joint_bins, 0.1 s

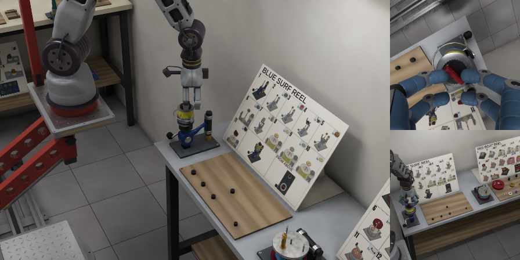R joints 36 19 130 0 31 -101, 569 -237 168, 0 0 -100, 43 90 0, 16, tips 18 -16 131, 18 16 130, -18 15 130, -18 -16 130. Torso joints 481. Base. Camera -119 -1538 1105, 39 72 -58, 88 -47 1

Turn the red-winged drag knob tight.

129 128 128 128 128 161 31 128 128 128 128 128 128 128 128 128 128 128 128 128 128 128 128
